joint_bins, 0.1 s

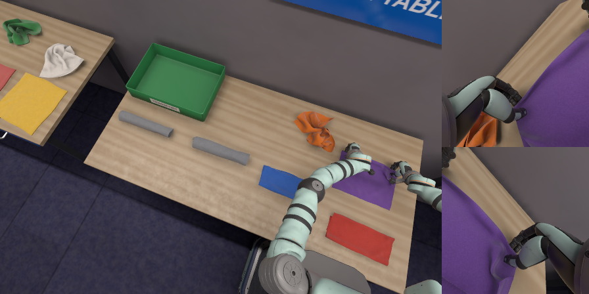R joints 90 41 -116 67 64 -32 90, 663 -209 14, 6 0 -100, 100 0 6, 15, tips 12 26 105, 18 53 105, 3 53 105. L joints 80 11 -79 41 58 -57 80, 670 3 14, 6 0 -100, -100 0 -6, 14, tips 12 -26 104, 18 -53 105, 3 -52 106. Torso joints 245. Base. Camera 102 427 1122, 32 13 -94, 37 -93 0

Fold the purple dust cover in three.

128 129 128 129 127 127 129 18 128 129 128 128 127 128 128 126 128 128 129 128 130 128 127 129 19 128 127 128 128 129 128 128 129 128 128 128 128 128
